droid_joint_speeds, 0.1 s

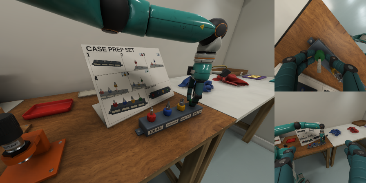R joints 34 61 52 138 -64 92 -71, 277 -248 430, 57 74 -35, 78 -62 -4, 126, tips 0 -75 146, 12 74 147, -12 74 147. L joints 90 33 -77 60 -90 83 -116, 577 104 60, 0 1 -100, -94 -33 -1, 25, tips 0 21 146, 12 -21 146, -12 -22 146. Torso joints 482. Head 41 22. Camera 179 60 235, 70 60 -38, 65 -76 0

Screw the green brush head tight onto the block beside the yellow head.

[0.00, 0.00, -0.01, 0.00, 0.00, 0.00, 0.00, 0.00, 0.000, 0.000, 0.000, 0.000, 0.000, 0.000, 0.000, 0.000, 0.000, 0.01, -0.05, 0.00, -0.09, 0.01, 0.04, 2.01, 0.77, 0.000, 0.000, 0.000, 0.000, 0.000, 0.000, 0.000, 0.000, 0.000, 0.000, 0.00, 0.00]
